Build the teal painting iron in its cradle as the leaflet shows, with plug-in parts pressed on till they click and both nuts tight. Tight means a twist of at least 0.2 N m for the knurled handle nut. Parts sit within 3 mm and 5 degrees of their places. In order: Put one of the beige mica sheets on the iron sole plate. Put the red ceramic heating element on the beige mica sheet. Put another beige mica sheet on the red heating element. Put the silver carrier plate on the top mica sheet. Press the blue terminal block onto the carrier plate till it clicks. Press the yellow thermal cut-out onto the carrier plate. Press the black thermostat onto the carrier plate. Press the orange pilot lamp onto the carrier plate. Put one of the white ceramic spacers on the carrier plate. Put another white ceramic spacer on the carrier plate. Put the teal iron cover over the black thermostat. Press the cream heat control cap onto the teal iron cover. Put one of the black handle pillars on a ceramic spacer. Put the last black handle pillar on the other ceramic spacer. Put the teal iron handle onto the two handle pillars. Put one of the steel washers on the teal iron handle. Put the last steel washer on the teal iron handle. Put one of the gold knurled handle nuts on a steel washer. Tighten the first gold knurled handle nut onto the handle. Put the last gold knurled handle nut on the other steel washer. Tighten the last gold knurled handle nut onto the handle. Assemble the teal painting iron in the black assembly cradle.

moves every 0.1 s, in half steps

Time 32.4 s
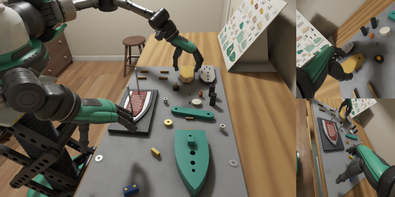C537 R465586333500600500580500560096t515488623i521606624m504606625r487607622l472604602e377536270 L529596431501600500402501521063t515492624i521414625m504413625r488413622l472411609e447537499

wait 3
L500508500
L500516500498500500500
L500522498
L500520500
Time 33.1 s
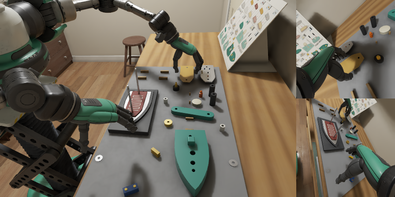C537 R465586333500600500580500560096t515488623i521606624m504606625r487607622l472604602e377536270 L529599431501600499402501521063t515492624i521414625m504413625r488413622l472411609e447538499

L498518500
L496512501
hold
hold
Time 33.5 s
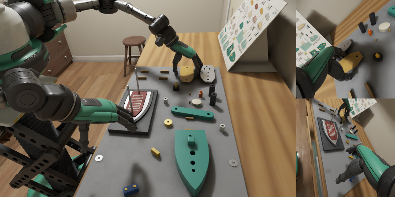C537 R465586333500600500580500560096t515488623i521606624m504606625r487607622l472604602e377536270 L529602431501600499402501521063t515492624i521414625m504413625r488413622l472411609e447539499

hold
Lt500494500i500506500m500505500r500505500l500503500
hold
Lm500505500r500505500l500503500
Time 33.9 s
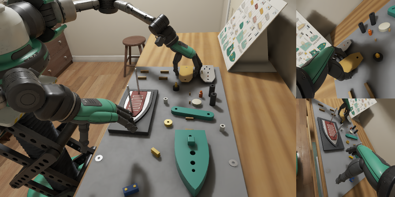C537 R465586333500600500580500560096t515488623i521606624m504606625r487607622l472604602e377536270 L529602431501600499402501521054t515488624i521419625m504418625r488418622l472414610e447539499

Lt500499500i500501500m499500500r500503500l500504500
Lt500499500m500499500r500505500l500507500
Lt500498500i500501500m500499500r500505500
L500490500
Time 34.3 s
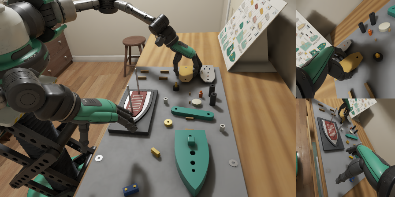C537 R465586333500600500580500560096t515488623i521606624m504606625r487607622l472604602e377536270 L529602431501600499402501521055t515488624i521419625m504418625r488422622l472421610e447539499

L500472500m500501500r500501500
L495450495
L487430487e497468503
L473420472e498464500
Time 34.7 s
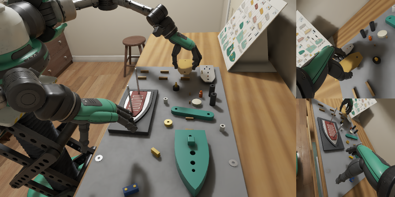C537 R465586333500600500580500560096t515488623i521606624m504606625r487607622l472604602e377536270 L527590430502600499402502521054t515488624i521419625m504418625r488421622l472422610e447536499

L459420458502500500500
L446430447
L440438440
L435448436
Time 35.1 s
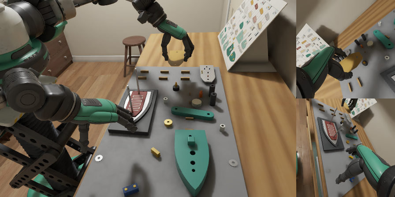C537 R465586333500600500580500560096t515488623i521606624m504606625r487607622l472604602e377536270 L516577418502600500402502521054t515488624i521419625m504418625r488421622l472422610e447530498

L432454432
L430460431
L428466431e519472467
L428472431
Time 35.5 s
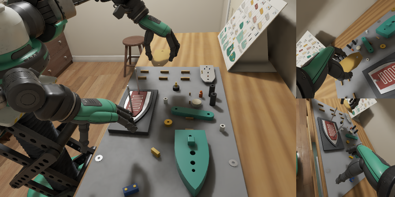C537 R465586333500600500580500560096t515488623i521606624m504606625r487607622l472604602e377536270 L501569404502600500402502521054t515488624i521419625m504418625r488421622l472422610e451526493

L427476429
L427482427
L427488427
L433498436e521480441
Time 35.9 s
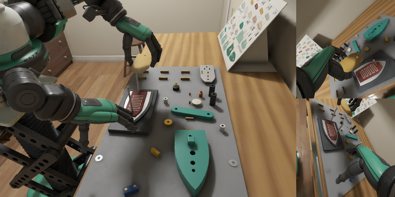C537 R465586333500600500580500560096t515488623i521606624m504606625r487607622l472604602e377536270 L486566389502600500402502521054t515488624i521419625m504418625r488421622l472422610e456521482

L444510448e516482447
L460520464e511492460
L481526482e509508477
L495518495500500500500
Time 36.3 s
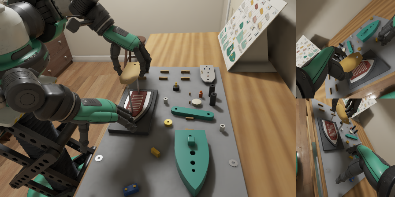C537 R465586333500600500580500560096t515488623i521606624m504606625r487607622l472604602e377536270 L479570382502600500402502521054t515488624i521419625m504418625r488421622l472422610e459519474

L498512500
hold
hold
hold
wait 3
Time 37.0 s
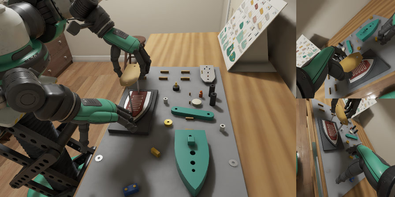C537 R465586333500600500580500560096t515488623i521606624m504606625r487607622l472604602e377537270 L479570383502600500402502521054t515488624i521419625m504418625r488421622l472422610e459520473

L500504502502500501500
L502510501
L502512500
L500510500
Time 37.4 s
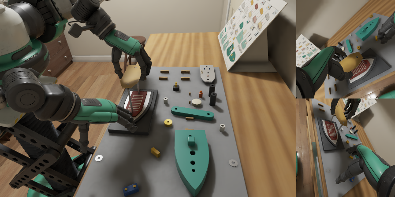C537 R465586333500600500580500560096t515488623i521606624m504606625r487607622l472604602e377537270 L480572383501600502402501521054t515488624i521419625m504418625r488421622l472422610e459521473

hold
hold
hold
L500500500
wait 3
L500498498
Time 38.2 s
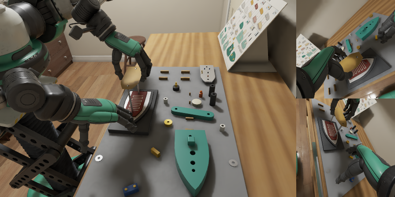C537 R465586333500600500580500560096t515488623i521606624m504606625r487607622l472604602e377537270 L480573383501600501402501521054t515488624i521419625m504418625r488421622l472422610e459522473

hold
L498500499
L498502500
hold
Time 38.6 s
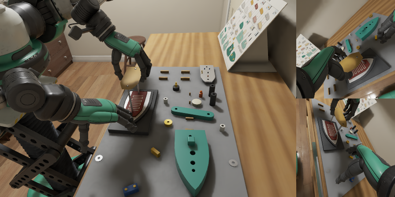C537 R465586333500600500580500560096t515488623i521606624m504606625r487607622l472604602e377537270 L480573382501600501402501521054t515488624i521419625m504418625r488421622l472422610e459522473

hold
hold
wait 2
L500516500500502500500
L500536502500502498500
